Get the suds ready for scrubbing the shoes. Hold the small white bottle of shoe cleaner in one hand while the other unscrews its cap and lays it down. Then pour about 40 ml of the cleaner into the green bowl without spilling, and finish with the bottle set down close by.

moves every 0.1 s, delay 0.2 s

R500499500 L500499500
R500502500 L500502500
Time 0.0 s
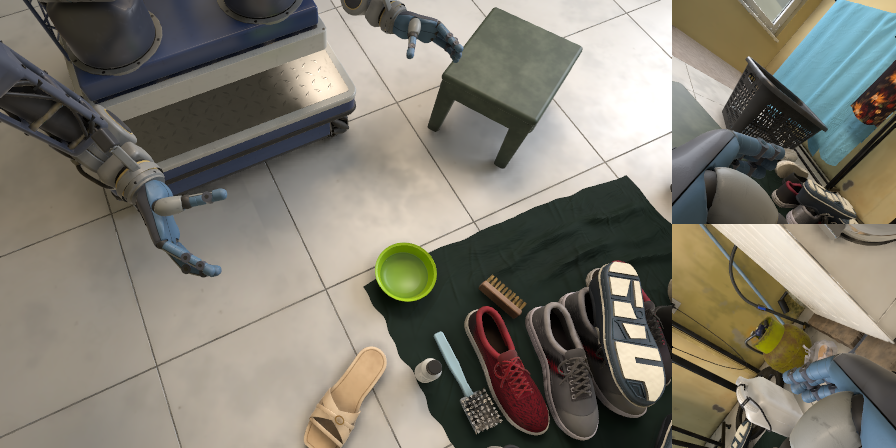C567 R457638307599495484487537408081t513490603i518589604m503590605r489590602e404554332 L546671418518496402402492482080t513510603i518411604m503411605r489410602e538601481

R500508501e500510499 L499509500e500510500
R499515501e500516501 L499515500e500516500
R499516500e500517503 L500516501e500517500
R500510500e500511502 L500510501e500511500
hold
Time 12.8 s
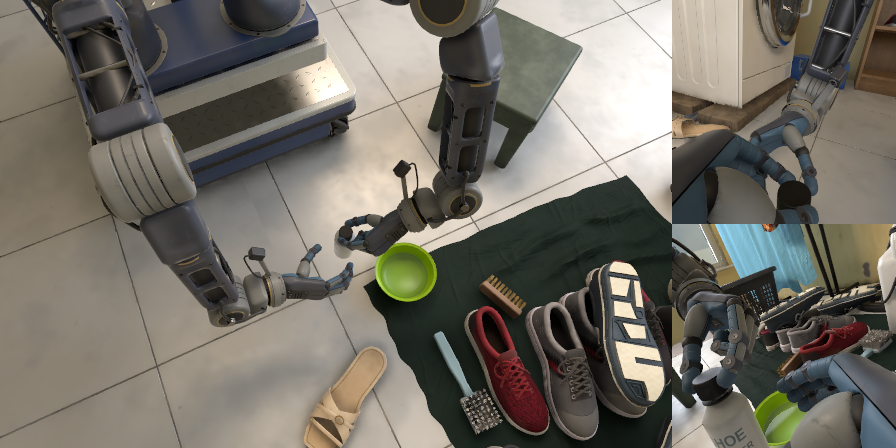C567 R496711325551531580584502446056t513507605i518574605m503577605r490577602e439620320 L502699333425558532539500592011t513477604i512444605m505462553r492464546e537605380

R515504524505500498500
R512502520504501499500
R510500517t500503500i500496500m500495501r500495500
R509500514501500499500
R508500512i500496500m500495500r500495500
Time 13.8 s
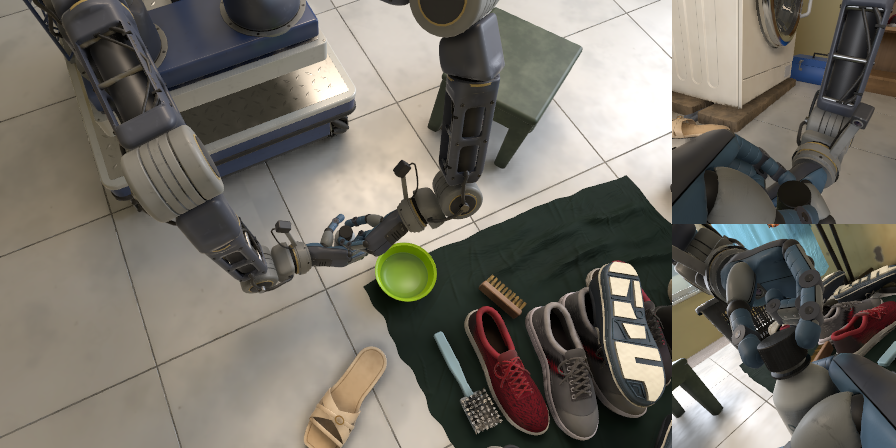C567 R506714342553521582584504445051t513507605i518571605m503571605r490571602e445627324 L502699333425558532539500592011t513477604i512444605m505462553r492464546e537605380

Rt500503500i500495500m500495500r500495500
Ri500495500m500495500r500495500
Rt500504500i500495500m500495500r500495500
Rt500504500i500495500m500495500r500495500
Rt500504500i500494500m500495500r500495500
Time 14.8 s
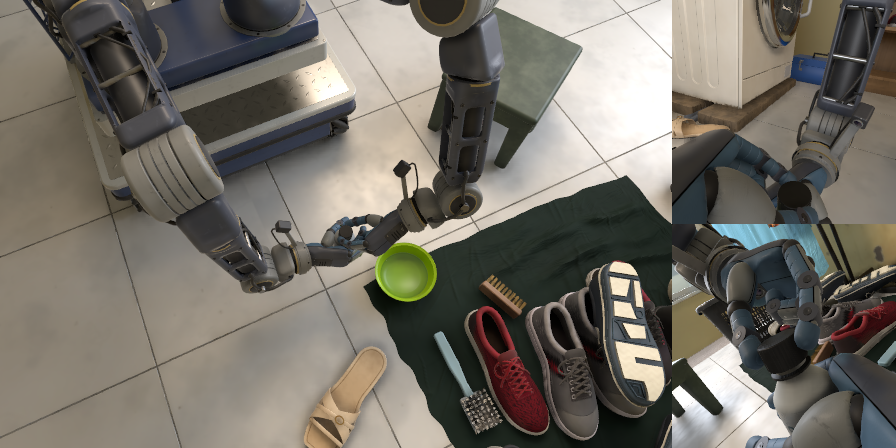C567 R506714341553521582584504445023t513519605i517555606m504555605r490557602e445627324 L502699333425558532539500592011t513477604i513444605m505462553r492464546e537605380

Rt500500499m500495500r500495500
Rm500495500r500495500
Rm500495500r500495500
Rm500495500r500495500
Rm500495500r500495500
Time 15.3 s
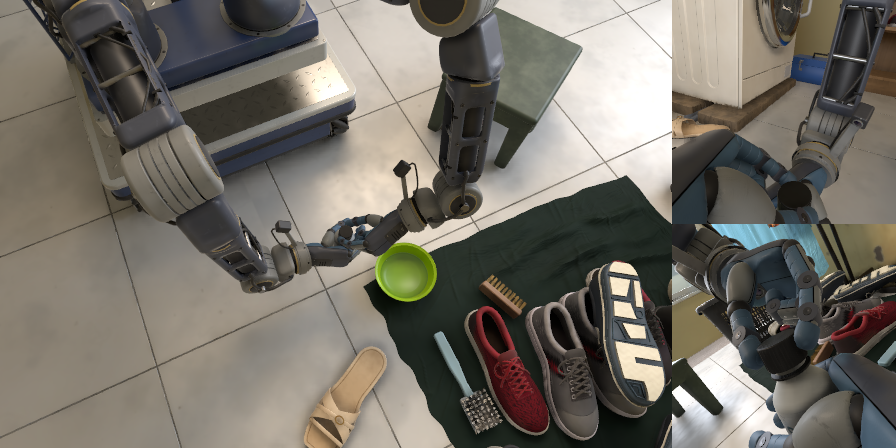C567 R506714341553521582584504445016t513522604i517553606m504548605r490549602e445627324 L502699333425558532539500592011t513477604i513444605m505462553r492464546e537605380

Rt501517495i500489496m500496497
Rt504533486i499480492m500493495
Rt506540477i499475488m501491493
Rt504529482i499482490r501494497
Rt504525485i500482491m501494497r501491495
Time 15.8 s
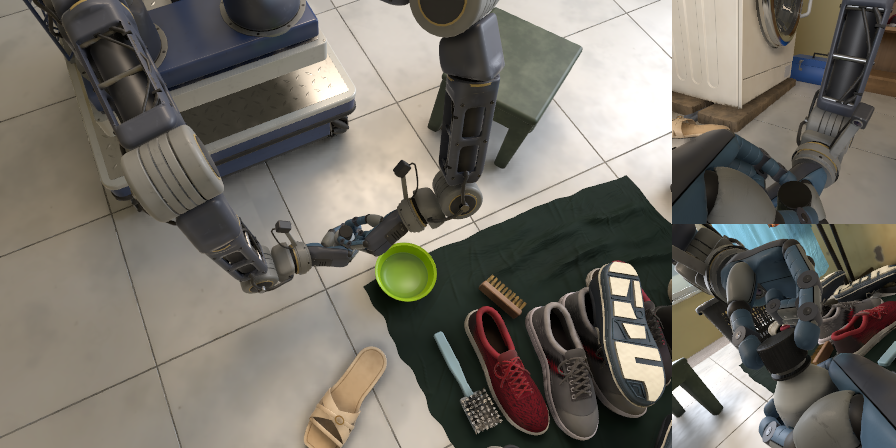C567 R506714341553521582584504445000t514536600i517544602m504540602r490544602e445627324 L502699333425558532539500592011t512477604i513444605m505462553r492464546e537605380

Rt503524486m500496498r501492496
Rr500497498
Rt504526484m501498499r500499500
Lt502487496i502513496
Lt501495499i501505499
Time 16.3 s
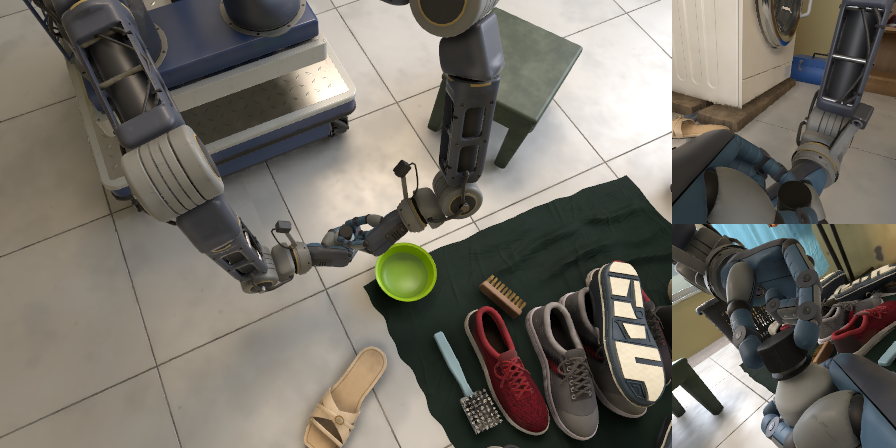C567 R506714341553521583584504446000t514536600i517543602m504535600r490539599e445627324 L502699333425558532539500592011t512477604i513444605m505462553r492464546e537605380

Lt500501500i500499500
Lt500503500i500497500
Lt500505500i500495500
Lt501508500i500492500m500501504r500501504
Lt501506500i500494500m500502506r500502506
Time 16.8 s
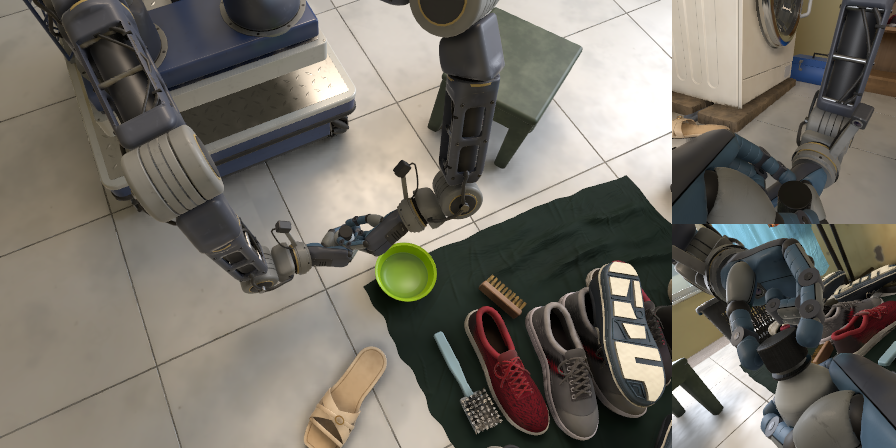C567 R506714341553521582584504445000t514536600i517543602m505535600r490539600e445627324 L502699333425558532539500592015t512479604i513442606m505462553r492464546e537605380

Li499497500m500501506r500502507
Rt503526485r501497499 Lt500501500m500500505
Li500501500m500499504r500500503
hold
R500498500499500498500
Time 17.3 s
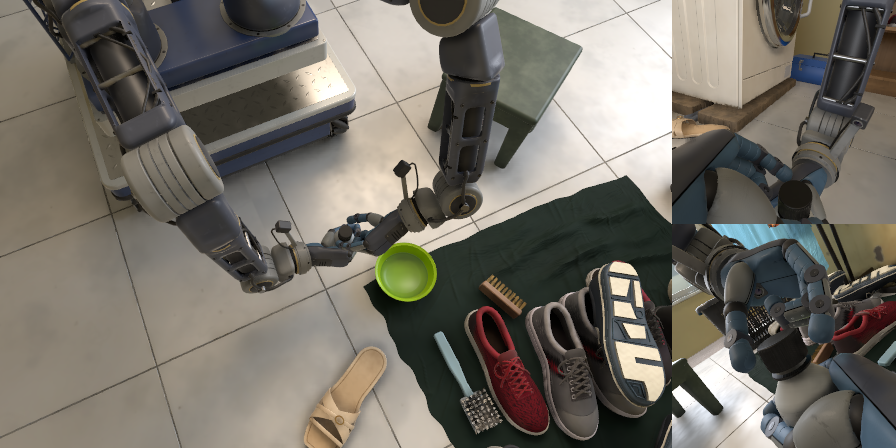C567 R506714341553521582584504445000t514536600i517543602m505535600r490539600e445627324 L502699333425558532539500592024t513486604i512435606m505464560r492467554e537605380

R501497500499500496500 L499500500i500502499r500500501
R501497500499500495500 L497502501500500502500t501492499i501509498r500499500
R500498500498499495500 L494504502501500503500t500497500i500502500r500500501
R500498500 L493504503501500503500t501488498i501510498m500500499r500500499
L494503503501500503500t499498501i499502501m500501500r500500501
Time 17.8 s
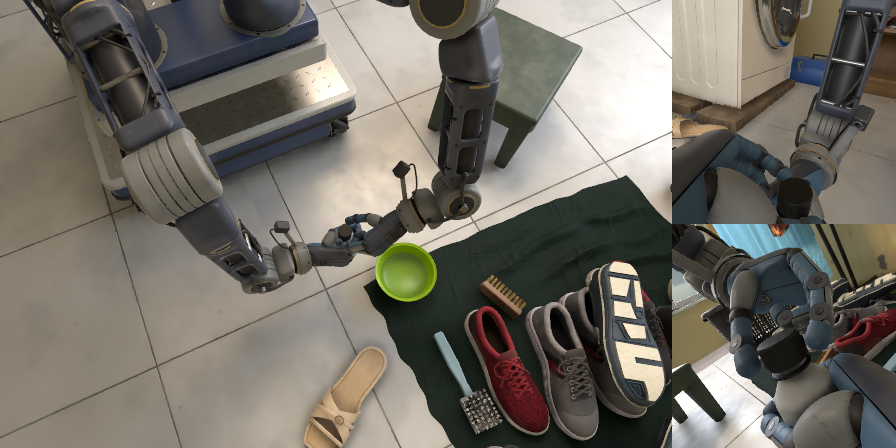C567 R507713342554519582584499446000t514536600i517543602m505535600r490539600e444629324 L501700333424556532539500592018t513483604i513441604m505463562r492466555e537606380

L496502502t499497501i499503501
Lt499504501i499501501m500500501
Lt500503500i500505500
Li500506500
R500499500500500500500 Li500505500
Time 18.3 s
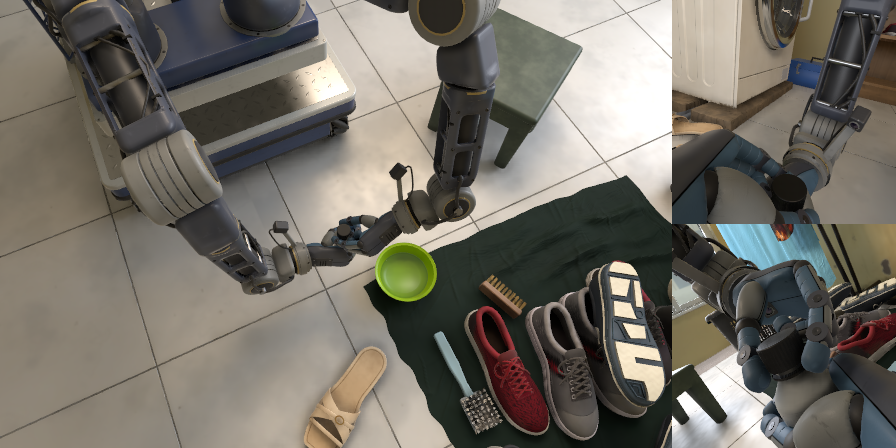C567 R507713342554519582584497446000t514536600i517543602m505535600r490539600e444629324 L499701334422553533539500592012t512480605i513445606m506464561r492466556e537608380

Rt502526485i499484491r500497498 Lt501492499i501507498r500500499
Lt502476493i504521491m500500499r500500498
Lt504462483i507533479m500500497r500500497
R500499499 Lt505459476i509537472
R500499499 Lt505461477i508534474m500500498r500500498
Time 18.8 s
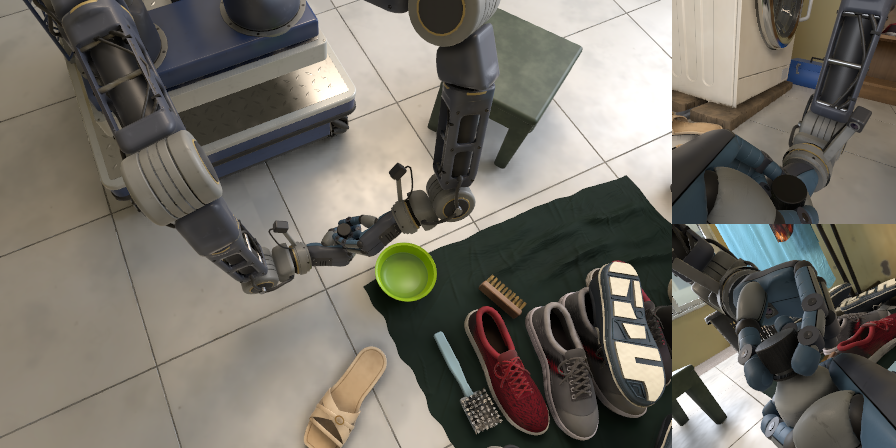C567 R507713342554519582584496446000t514536600i518542602m505535600r490538599e444629323 L499701334422553533539500592006t513476604i513451605m506463560r492466555e537608380

Lt505461476i508533476m500500498r500500498
Li507531477m500500499r500500498
L500499500t504462477r500500498
L500500501
Lm500502500r500500498
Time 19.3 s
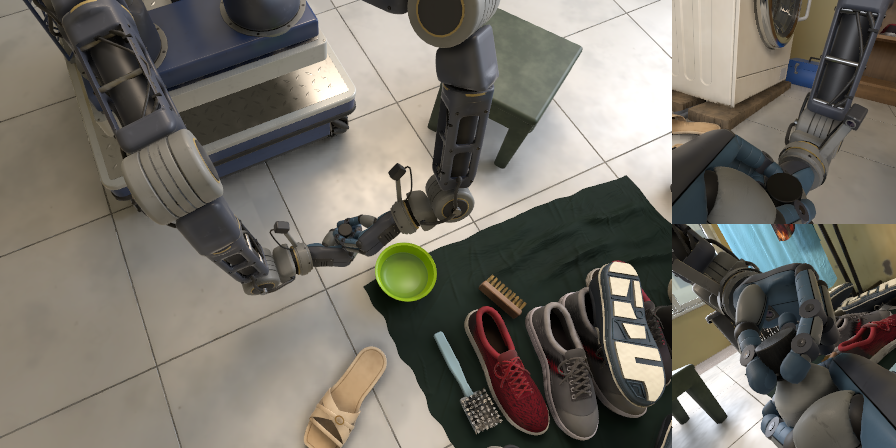C567 R507713341553519583584496447000t514536600i518542602m505535600r490538599e444629324 L499701334422553533540500592002t514472603i515455603m505460555r492466551e537609379

L500499500
R500499499501504500500 L500499500500494499500
R500499499500507500500 L500499500500488499500r500499498
R501499499500508500500 L500499500500486500500
R501499499500508500500 L501499500500485500500e512497521
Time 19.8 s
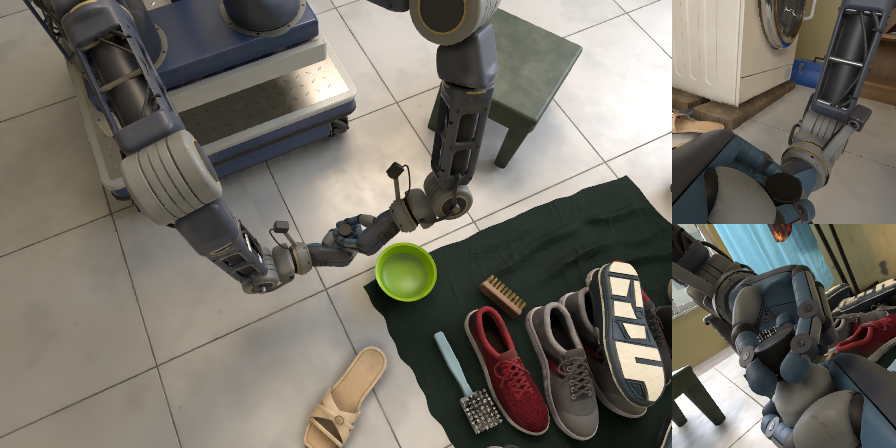C567 R507713341556519581583497444000t514536600i518542602m505535600r490538599e444629323 L498702334421553529535500594002t514473603i515456603m505459554r492466549e537608380

R501499499500509500500 L501499500500485500500
R501499499501509500500 L500499500499485500500t506461477i506530478m500502500r500499499
R500499498501508500500 L500499500499485499500
R500499498500509500500 L500498500499484499500
R501499498500512500500 L501499500499479500500e517509539
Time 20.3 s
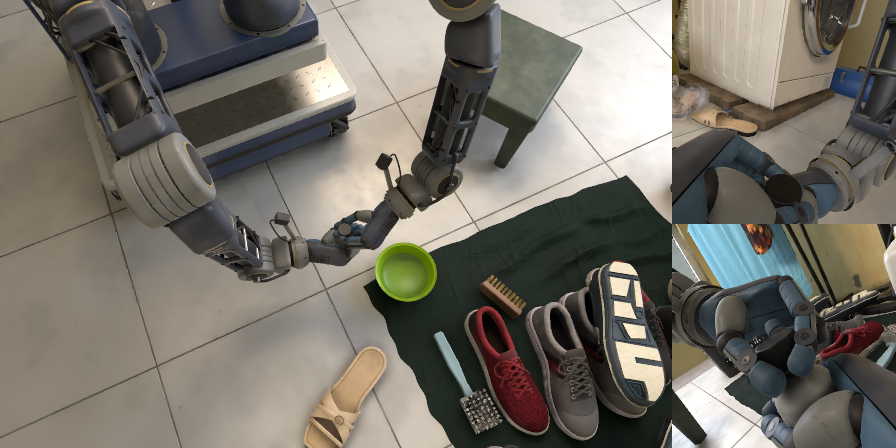C567 R508713341566518573575497434000t514536600i518542602m505535600r490539599e442629322 L498702333415553509511500599002t513474603i515458602m505459554r492464547e542607389

R502499498501514500500 L501499500499474500500
R502499498501514500500 L501499500500475499500e519527560
R501499498500513500500 L501499500500478499500
R500499498500511500500t501526486 L501498500499481500500t505462477i506528479m501502500
R500499498500509501500 L500497501499483500500e503526536
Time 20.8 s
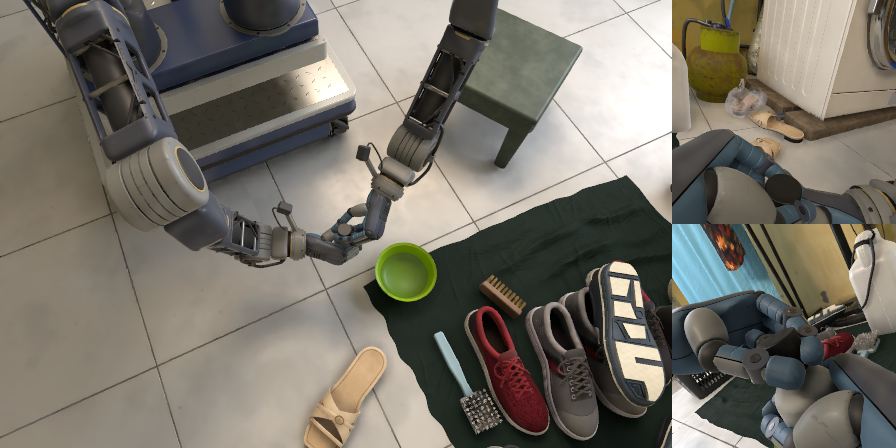C567 R509713339579518559560496420000t514536600i518542602m505535600r490539599e439630321 L498702332418553477473500596001t515473603i515458603m505460553r492464547e551613410

R500500498500509501500 L499497500500484500500
R501500498500509500500 L500498500500483500500
R501500498500510500500 L500498500500481499500
R502500497500512500500e501507502 L500498500500476499500
R502500497500513500500 L500499500500473499500
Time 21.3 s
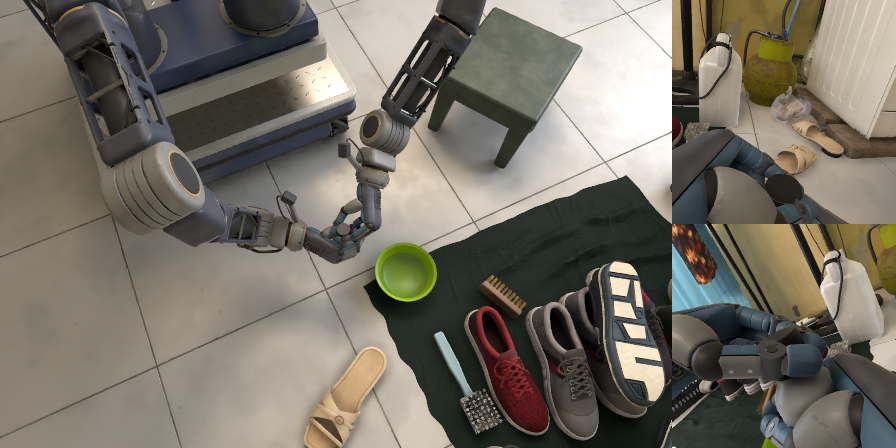C567 R510713338588519544545496411000t514536600i518542602m505535600r490539599e437632321 L499701331429552453445500583001t516473603i515458602m505460553r492464547e553623423

R502501497500514500500 L501499500501472499500
R502500497500514500500 L500499500501472499500
R501500497500514499500 L499498500500472499500
R502499498500513499500 L499498500500474499500
R502499498500511500500 L500498500501478499500
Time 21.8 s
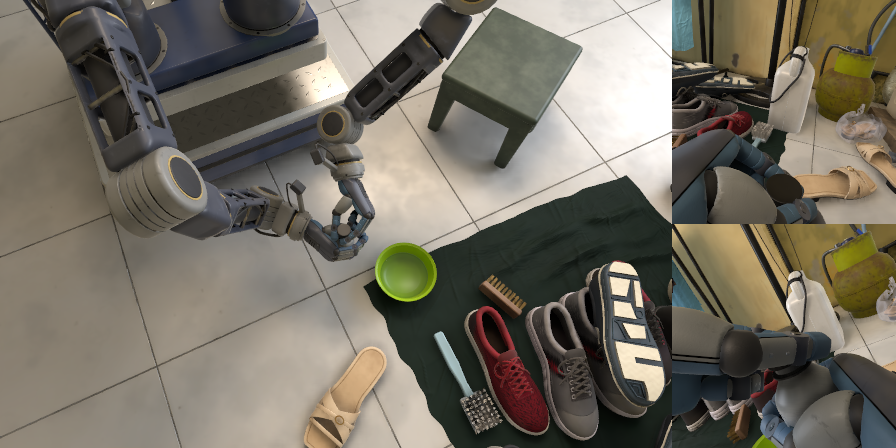C567 R511713335596519520521497402000t514536600i518542602m505535600r490538599e437636321 L500702330459552425412500548001t516473603i515458602m505460553r492464547e551628414

R502499499499507500500 L499498500501485499500
L499498500500493500500
hold
hold
Lt502462477i506527480m500502500
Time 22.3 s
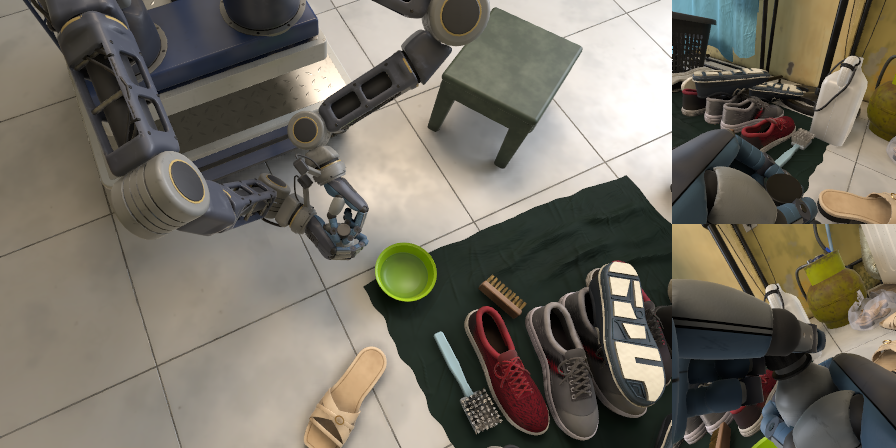C567 R511713334598519507507497400000t514536600i518542602m505535600r490538599e437640322 L501702330480553417403500523001t516473603i515458602m505460553r492464547e547641409

L499498500t500479491i502515491m500501500
L499497501t501500500i500501500m500500501
L500496503t500502500i499498500
L500495504t500504500i499497500
L500495504t499510500i499488500m500500501r500501502
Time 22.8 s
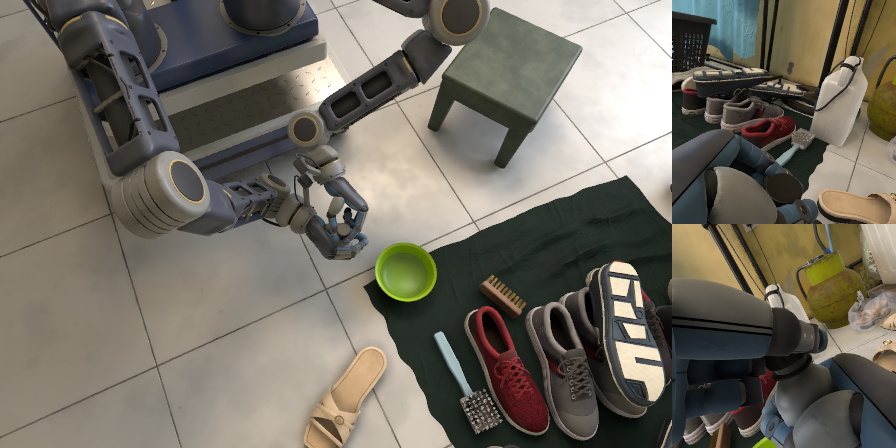C567 R511713334598519507507497400000t514536600i518542602m505535600r490538599e437640322 L501701331480553417403499523004t516475603i515456604m505460553r492464547e547641410

Lt498515501i499481501m500503504r500502505
L501498501t498509501i499480500m500504506r500502506
Lt498504501i499488501m500501505r500501505
R500499500 Li499497501m500500505r500500504
L500499500i500502501m500500502
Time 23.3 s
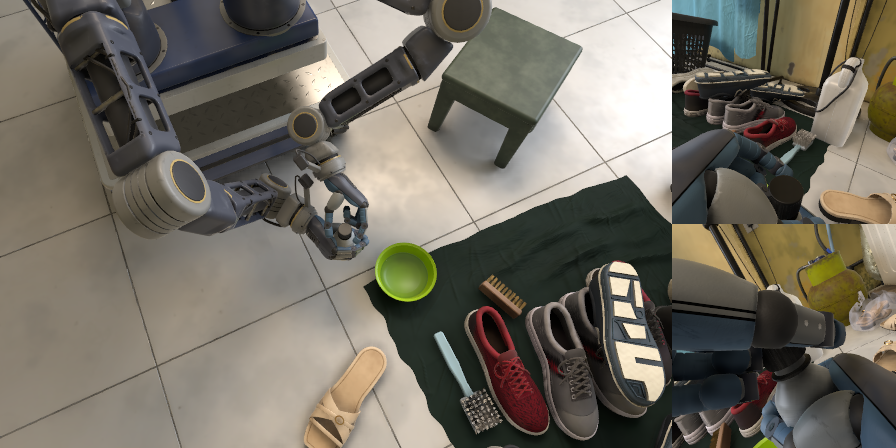C567 R511713334598519507507497400000t514536600i518542602m505535600r490538599e437640323 L501700332480553417403500523027t514487604i513432605m505463558r492466552e548640410

L500499500500501499500m500500503r500500502
R500498502500497499500 L501498501502506499500t499500500m500500503
R500498503500493499500 L501497501503513499500m500500503
R499498503500488500500 L503496501504522498500m500500503
R499499504499484500500 L503495501504529498500
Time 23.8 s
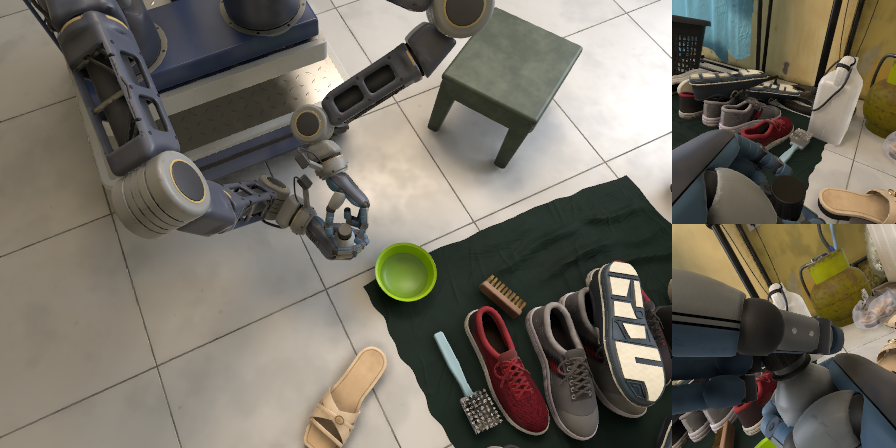C567 R511713334598518510511497401000t514536600i518542602m505535600r490538599e437640322 L501700332476554420404500529026t513487604i513434606m505463562r492466555e548637410

R498499504499482499500 L504495501504532497500
R498499504500482499500 L504496501504532497500m500500499
R498498503500482500500 L503497499504532497500
R498499503500483500500 L501498498503532497500
R498499502500486500500 L501499499502527498500e503510525
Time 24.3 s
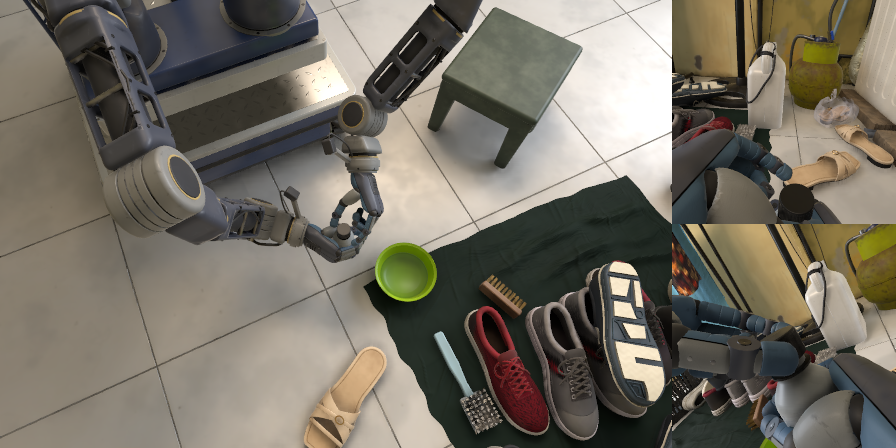C567 R510713337591517538540496408000t514536600i518542602m505535600r490538599e437635321 L502698333442561446432501573026t513487604i513434606m505463563r492466555e552614415

R498499502500489500500 L500500500501521499500
R499498502500490500500 L499500499501518500500
R499499502500490500500 L501500498501517499500e492576551
R499499502500489500500 L503500498500519499500e485577537
R498499502500488500500 L501499499500522500500e487552510
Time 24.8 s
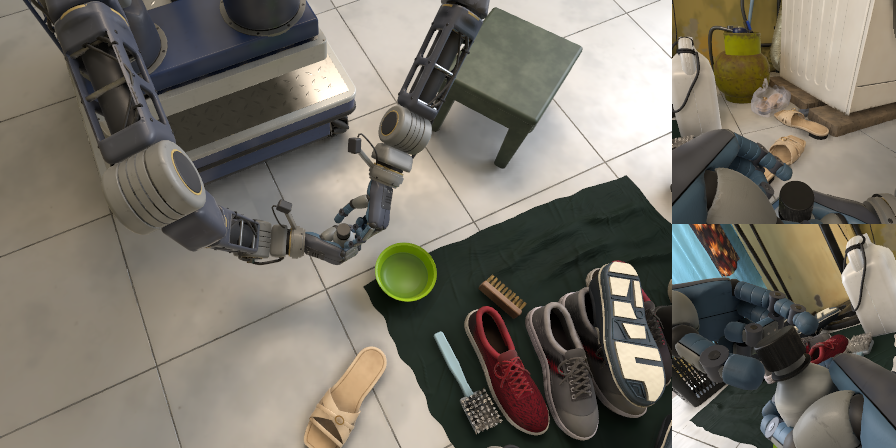C567 R509713339579516559560497420000t514536600i518542602m505535600r490538599e438631321 L502699333427564476469500595026t513487604i513434606m505463563r492466555e553622430

R497499502500487500500 L499499499500525500500e494525485
R497499502500485500500 L499499498500529500500e500506467
R497499502499483500500 L498499497500532500500e502494455
R497499502499482500500 L498498497500532500500
R496499502500483500500 L498499497500530500500t500495501i500505500
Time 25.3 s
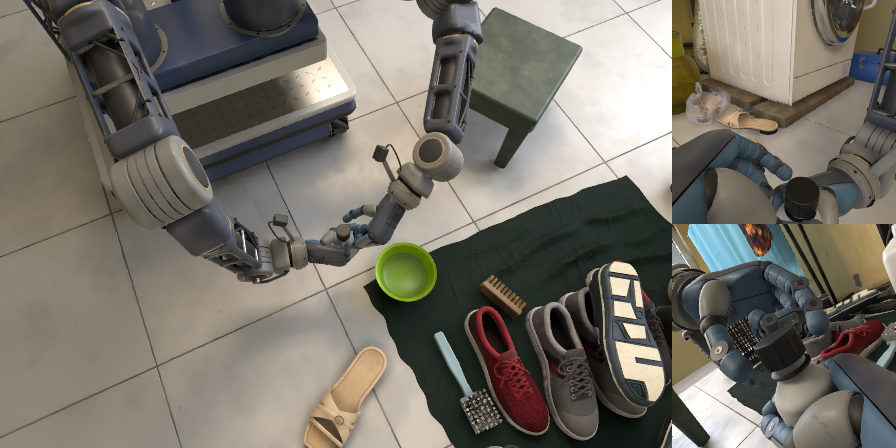C567 R507713341562516576578497437000t514536600i518542602m505535600r490538599e441630322 L502699333424564510513500599026t513487604i513434606m505463563r492466555e549645433

R497499502500486500500 L498500498500525500500
R498499501500491500500t500525486r501497499 L499499499500518500500t500495500i500505500
R499499501500496500500 Lt500495500i500506500
Lt500494500i500506500
Lt500495500i500506500
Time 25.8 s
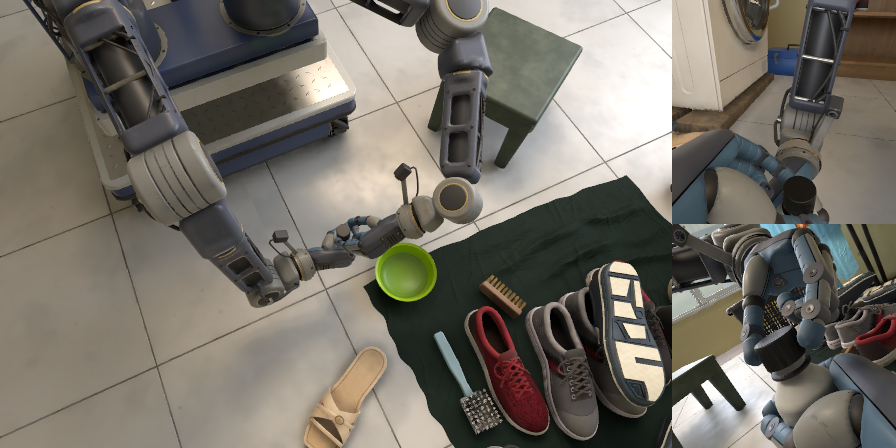C567 R505713342542517589591497458000t514536600i518542602m505535600r490538599e445631324 L502698333435564541554500584018t513482605i513439606m505463563r492466555e547644411

Lt500495500i500501500
Lt500497499i500505499
R500498499500501500500 L500499501500498500500t501492498i501510497m500500498r500500499
R501498499500504500500 L500498501500492500500t501487496i502516495m500500497r500500497e505491510
R502499499500509500500 L500498502500485500500t501486496i502516495
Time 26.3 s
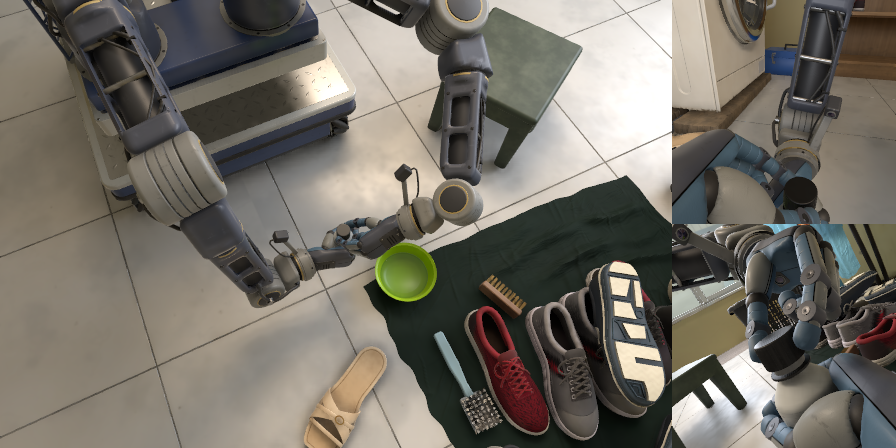C567 R505713342542517589591497458000t513536600i518542602m505535600r490538599e445631324 L502698333435564541554500584012t513478605i513443606m505463563r492466555e547644410

R502499498500513500500 L501498503500478499500m500500497
R502499498500515500500 L501498503500473500500r500500498
R503499498500516500500 L501498503499471500500m500500497r500500498
R502500498500516500500 L500498504499471500500r500500498
R502499498500516500500 L500498504500471500500
